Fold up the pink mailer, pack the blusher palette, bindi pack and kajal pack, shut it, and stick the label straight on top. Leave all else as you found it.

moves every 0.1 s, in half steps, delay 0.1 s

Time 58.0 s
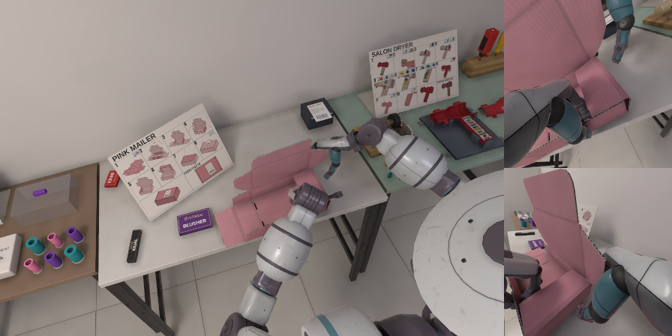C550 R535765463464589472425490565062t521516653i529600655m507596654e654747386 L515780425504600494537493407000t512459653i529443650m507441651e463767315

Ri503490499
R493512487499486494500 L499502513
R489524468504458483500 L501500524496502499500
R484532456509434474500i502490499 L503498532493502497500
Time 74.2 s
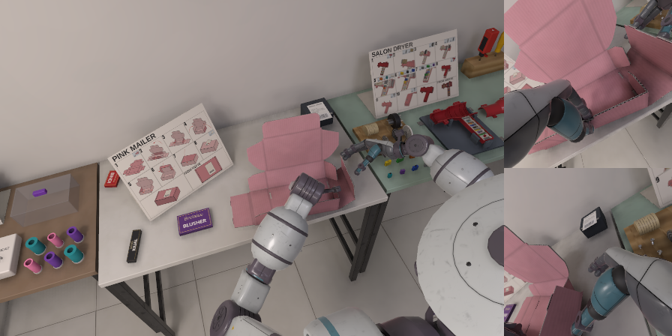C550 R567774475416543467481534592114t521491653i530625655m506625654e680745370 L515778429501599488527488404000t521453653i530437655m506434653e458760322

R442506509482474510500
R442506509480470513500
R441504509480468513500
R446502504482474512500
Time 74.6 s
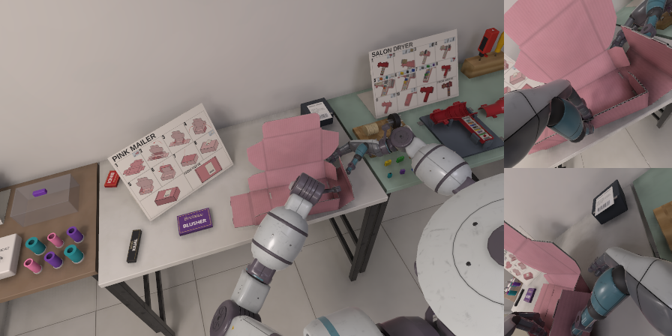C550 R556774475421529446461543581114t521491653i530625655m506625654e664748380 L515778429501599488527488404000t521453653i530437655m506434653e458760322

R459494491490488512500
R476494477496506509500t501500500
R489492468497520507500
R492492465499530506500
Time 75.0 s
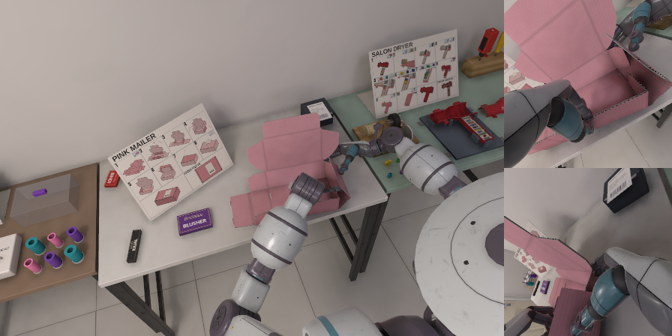C550 R548773471422519441453545576114t521490653i530625655m506625654e655749383 L514778429502599488526488404000t521453653i530437655m506434653e458760323

R488494464499538504500e571524431
R484498465502544500500i499499500e572514435
R483502471509542496500e564504445
R480506474515540493500e558488467
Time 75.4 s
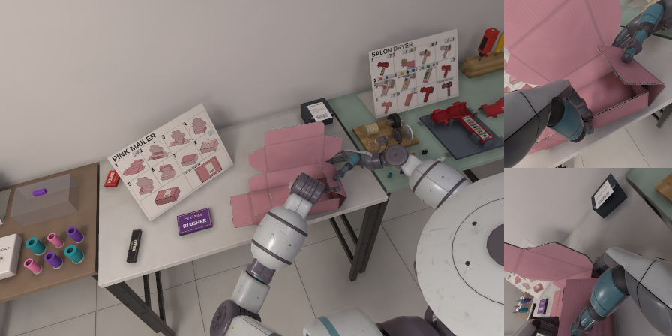C550 R545771465410519461472544585115t522490653i530626654m506626654e668754370 L514778429502599488526488404000t521453653i530437655m506434653e458760323

R480508476521534495500t499501500
R483512477528526498500i500499501m500499500
R488512484524516499500
Rt498500500
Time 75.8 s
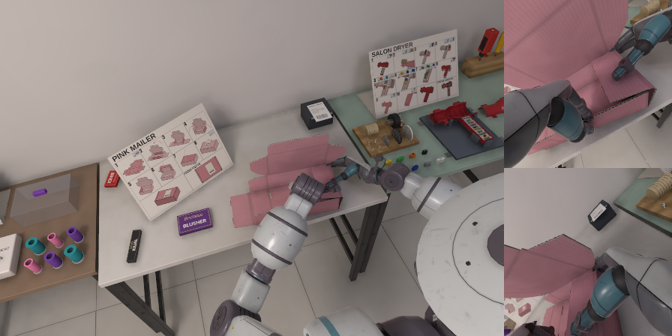C550 R542773461404527487496531595114t523491653i529627654m506626654e676755362 L515778429502599488527488404000t521453653i530437655m506434653e458760322

R496504501i500497501
Rt497499500
hold
R501504504499510494500i500497500e476530473
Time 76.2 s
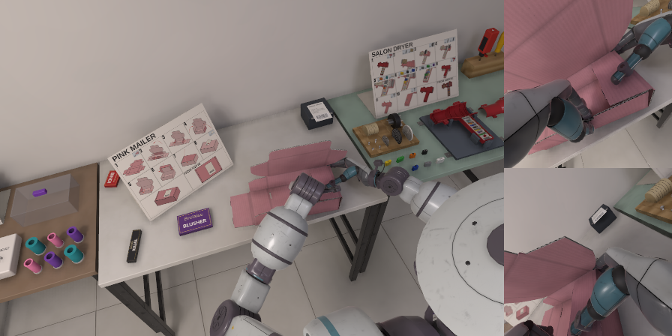C550 R541773461404527491499526597114t523491653i530627655m506625654e675758359 L515778429502599488527488404000t521453653i530437654m506434653e458760322

R510502510495526489500i500499500m500499500
R519502512494538483500t499505501i500499500m500498500
R523500513495546477500t500508502i500499501
R524500505494546475500t500501500i500501500m500501500
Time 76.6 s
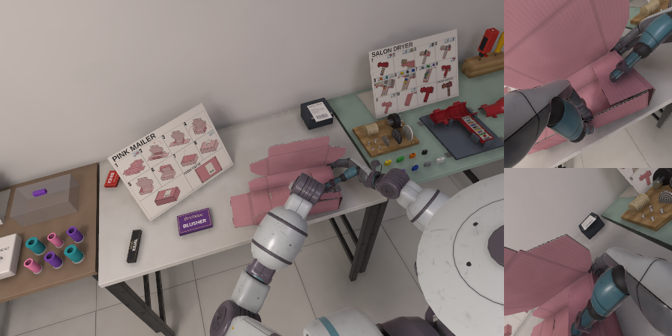C550 R544773462407536508519528594112t522491653i530624655m506624654e667767350 L515778429502599488526488404000t521453653i530437655m506434653e458760322

R523498491495542477500t499498499
R520498481495534479500t499497499
R517500474496528480500t498498499
R512500481497518486500t498498500
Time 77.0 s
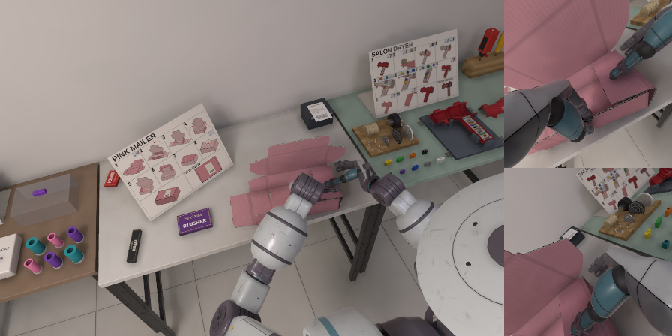C550 R550773460419550531548526584114t523491653i530626655m506625654e652778339 L515778429502599488526488404000t521453653i530437655m506434653e458760322

R504502491498508492500
Rt497499500
hold
Rt497500500
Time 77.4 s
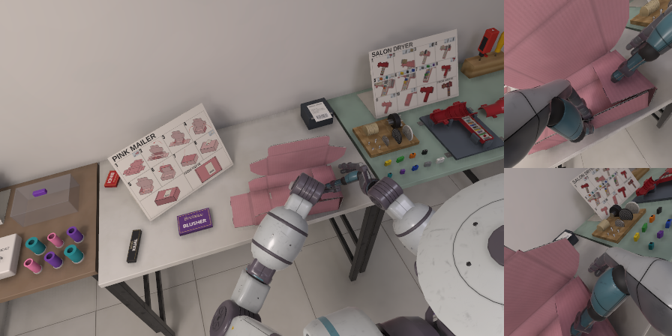C550 R551772458423554535554525580115t522489653i530626655m506625654e648780336 L515778429502599488527488404000t521453653i530437655m506434653e458760322

Rt497501500
R498504500500502498500t499503500i500498500m500496500
R499502494501504494500t499507500i500494500m500493500
R498498490500506490500t499510500i500492499m500490500
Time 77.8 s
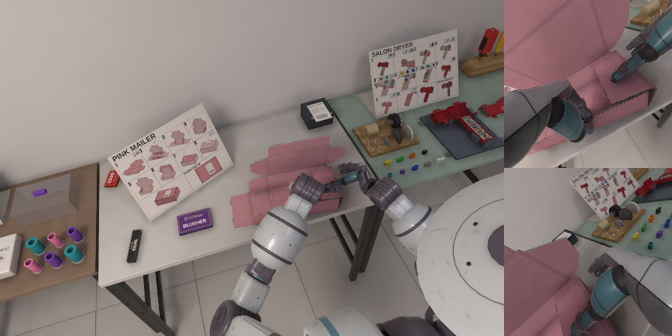C550 R551773458424555535555525580112t522491653i530624655m506623654e648780336 L515778429502599488527488404000t521453653i530437655m506434653e458760322

R499498488499508488500t499511500i500491499m500489500
R499496488502506489500t498512500i500491500m500489500
R499496488507502492500t498513500i500490500m500489500
R497496488510500492500t497513500i500489500m500490500e508502492
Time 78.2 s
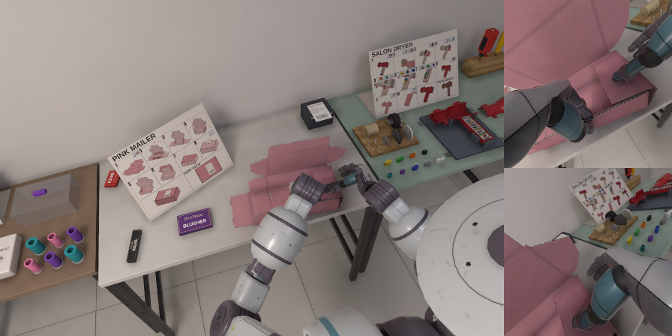C550 R551771454430560539560520578088t524502653i529612655m506609654e645781335 L514778429502599488526488404000t521453653i530437655m506434653e458760322

R497496488512500491500t497514500i500489500m500489500
R496496491517498492500t497512500i500495500m500495500
R494496493523492495500t497510500i500495500m500495500
R495496495528490496500t497504500i500495500
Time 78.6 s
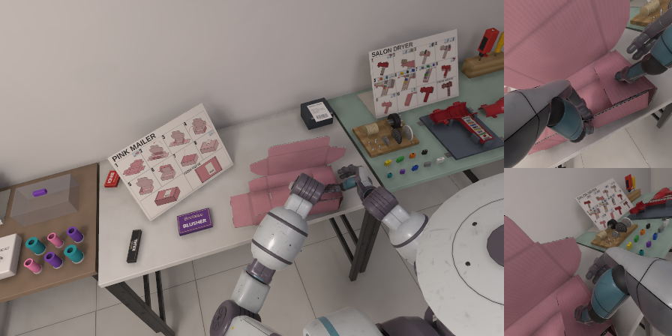C550 R550769452432559544560509580064t525515653i529600654m506598654e647781333 L514778429502599488526488404000t521453653i530437655m506434653e458760322

R495494497532488495500t497503500
R493494497532486497500t496501500i500499500e538494475
R491496496533482499500t497508499i500496499m500497499
R491496496533478499500t498513498i500491499m500495499
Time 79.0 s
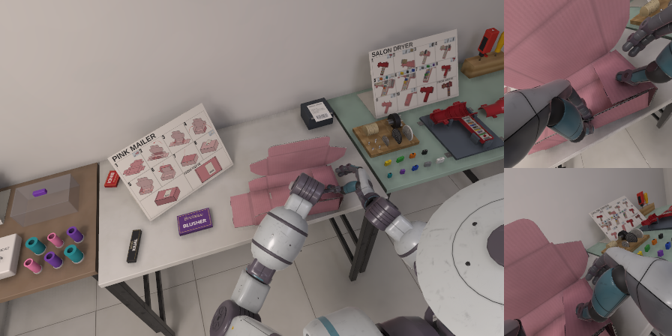C550 R549767451430550550552489585056t524519653i529596654m506596654e653781328 L515778429502599488526488404000t521453653i530437655m506434653e458760322

R491498496533476499500t498500500i501500500m500501500
R489498498526472496500t498495501e554476511
R485498499514468491500t498491501i500505501m500503501e580452556
R486498501507464484500t497492501e594428592
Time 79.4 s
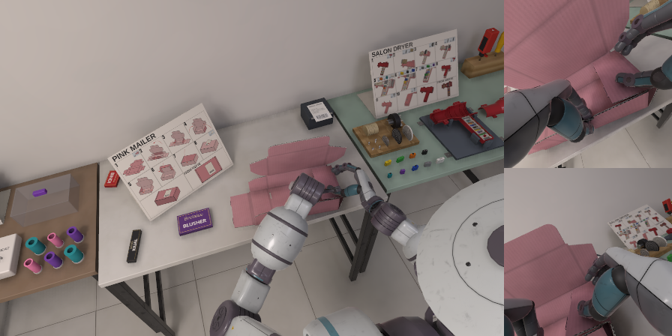C550 R547765449422543546535470589050t523524653i530594654m506596654e662778326 L515778429502599488526488404000t521453653i530437655m506434653e458760322

R486500503504462479500t497493500e595410604
R484500503496462474500e583398617
R483500506485464469500t497495500e564390625
R483506506477464462500e542392624
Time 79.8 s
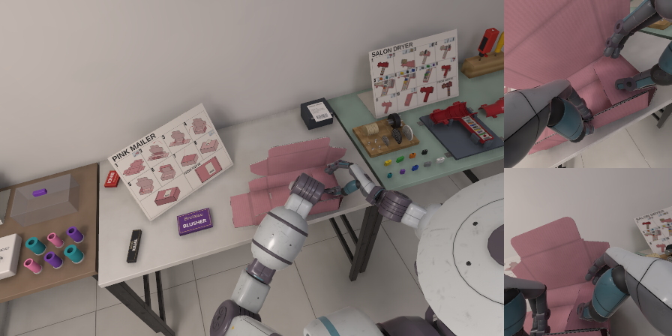C550 R543765448421556525507467594055t522520653i530596655m506596655e679761347 L515778429501599488527488404000t521453653i530437655m506434653e458760322

R483506508476462458500e517402615
R487506505478460458500e502416602
R495504503488460462500t496495500e499418588
R500502502494460464500t495495500
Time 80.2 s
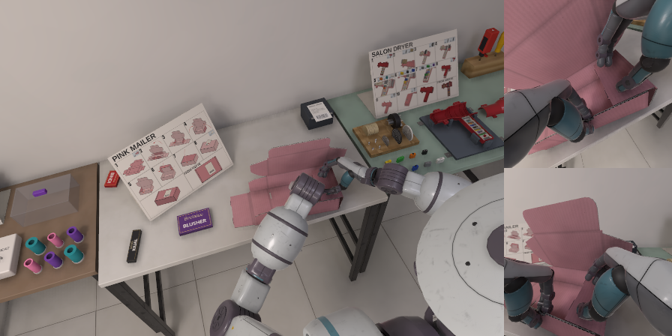C550 R540766448434576500479482596054t523521653i530595655m506596655e683743370 L515778429501599488527488404000t521453653i530437655m506434653e458760323

R503500503498456464500
R503500505502452463500t495496500
R506502507509450465500t494497500
R508504508512450469500
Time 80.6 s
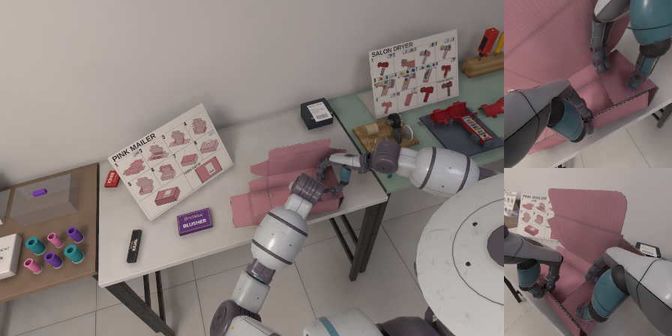C550 R542766447463591481444494582057t522518654i530595655m506596655e681727385 L515778429501599488527488404000t521453653i530437655m506434653e458760323

R510506508516448472500
R510508510517446476500t495500499
R508510510518446480500
R508510510519446484500t500502500
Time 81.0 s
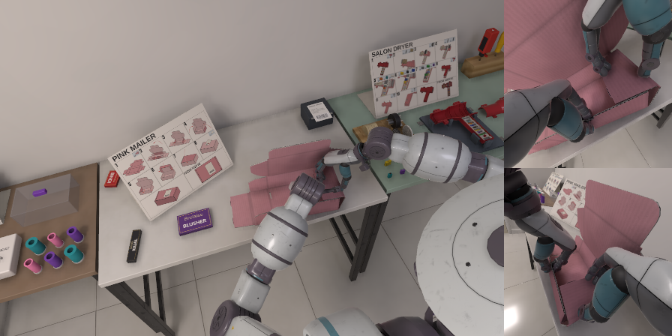C550 R544767448485597483420498559058t519518653i530595655m506596654e676719393 L515778429501599488527488404000t521453653i530437655m506434653e458760322

R508512510521446491500t503502501
R507514513520446498500t504502501m499501501
R507514513519446504500t503501500
R503516514518448508500
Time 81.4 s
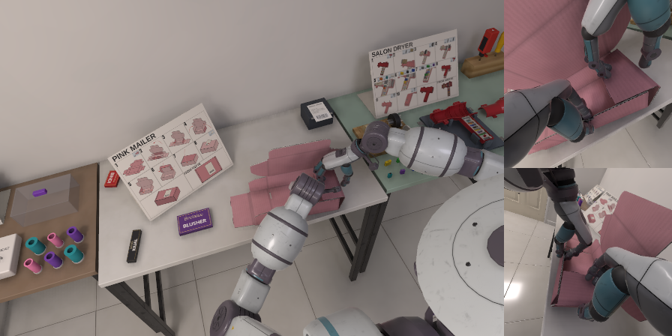C550 R546768450496600497402497519054t521520654i530595655m506593654e673717396 L515778429501599488527488404000t521453653i530437655m506434653e458760322

R497518513516454515500
R492522508509464523500m499503501
R486528503502478526500
R484528503497490525500t500501500m501500500
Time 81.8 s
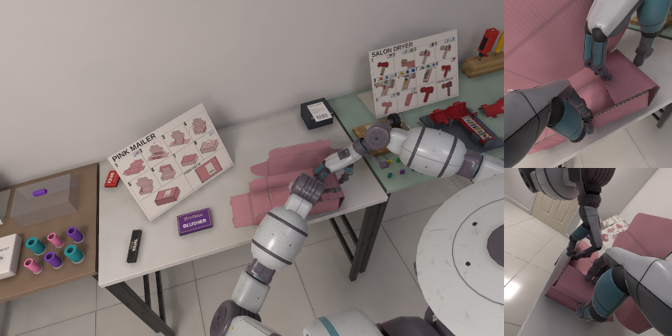C550 R545770452482598504402483488056t522519653i529594654m505596655e672721395 L515778429502599488527488404000t521453653i530437655m506434653e458760322

R488520503i501502500m501499500
Rt500503500
hold
Rm500499499
